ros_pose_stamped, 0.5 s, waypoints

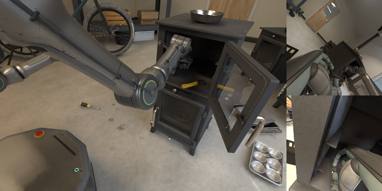R 811 -266 512, 9 21 -97, 100 -2 9, 7, tips 16 37 128, 27 72 130, 8 54 83, -12 49 74, -26 48 67. L 581 72 602, 0 -100 0, -100 0 1, 19, tips 20 -30 128, 20 -82 130, 7 -51 88, -12 -48 78, -26 -47 71. Camera 55 -580 921, 66 46 -59, 59 -81 3
right_pose: {position: {x: 0.8113, y: -0.2657, z: 0.5121}, orientation: {x: -0.706, y: -0.699, z: -0.106, w: 0.043}}
right_gripper: {position: 0.0073}
right_thumb: {thumb_x: 0.0155, thumb_y: 0.0374, thumb_z: 0.1280}
right_index: {index_x: 0.0269, index_y: 0.0715, index_z: 0.1299}
right_middle: {middle_x: 0.0075, middle_y: 0.0535, middle_z: 0.0830}
right_ring: {ring_x: -0.0121, ring_y: 0.0488, ring_z: 0.0738}
right_little: {little_x: -0.0262, little_y: 0.0483, little_z: 0.0668}
left_pose: {position: {x: 0.5806, y: 0.0720, z: 0.6024}, orientation: {x: 0.502, y: -0.499, z: 0.498, w: 0.501}}
left_gripper: {position: 0.0192}
left_thumb: {thumb_x: 0.0202, thumb_y: -0.0296, thumb_z: 0.1281}
left_index: {index_x: 0.0203, index_y: -0.0820, index_z: 0.1295}
left_middle: {middle_x: 0.0075, middle_y: -0.0514, middle_z: 0.0881}
left_ring: {ring_x: -0.0118, ring_y: -0.0477, ring_z: 0.0785}
left_little: {little_x: -0.0257, little_y: -0.0468, little_z: 0.0707}

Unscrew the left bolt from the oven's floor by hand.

right_pose: {position: {x: 0.8114, y: -0.2654, z: 0.5126}, orientation: {x: -0.706, y: -0.699, z: -0.105, w: 0.042}}
right_gripper: {position: 0.0000}
right_thumb: {thumb_x: 0.0200, thumb_y: 0.0476, thumb_z: 0.1250}
right_index: {index_x: 0.0229, index_y: 0.0594, index_z: 0.1260}
right_middle: {middle_x: 0.0075, middle_y: 0.0535, middle_z: 0.0831}
right_ring: {ring_x: -0.0121, ring_y: 0.0488, ring_z: 0.0730}
right_little: {little_x: -0.0254, little_y: 0.0484, little_z: 0.0659}
left_pose: {position: {x: 0.5803, y: 0.0723, z: 0.6024}, orientation: {x: 0.502, y: -0.499, z: 0.498, w: 0.501}}
left_gripper: {position: 0.0196}
left_thumb: {thumb_x: 0.0200, thumb_y: -0.0296, thumb_z: 0.1280}
left_index: {index_x: 0.0199, index_y: -0.0818, index_z: 0.1293}
left_middle: {middle_x: 0.0075, middle_y: -0.0514, middle_z: 0.0879}
left_ring: {ring_x: -0.0119, ring_y: -0.0475, ring_z: 0.0777}
left_little: {little_x: -0.0255, little_y: -0.0466, little_z: 0.0699}
